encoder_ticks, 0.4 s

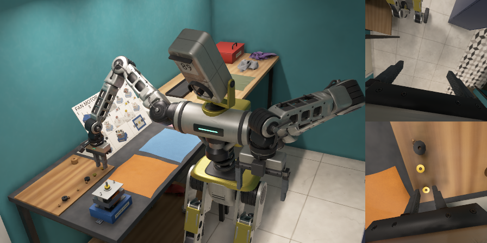R joints 38 128 -90 116 -76 40 -17, 121 -547 35, 0 0 -100, -1 -100 0, 31. L joints -16 134 36 107 134 -89 37, 364 270 335, 0 0 -100, 0 100 0, 110. Torso joints 428. Base. Camera 1119 473 970, -76 -44 -47, -46 88 -7
2483,3500,1026,3371,1183,2500,1853,31,1869,3569,2456,3261,3569,1031,2463,110,428,0,0,2048

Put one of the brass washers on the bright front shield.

2479,3486,1018,3366,1173,2487,1862,31,1869,3569,2456,3261,3569,1031,2463,110,428,0,0,2048
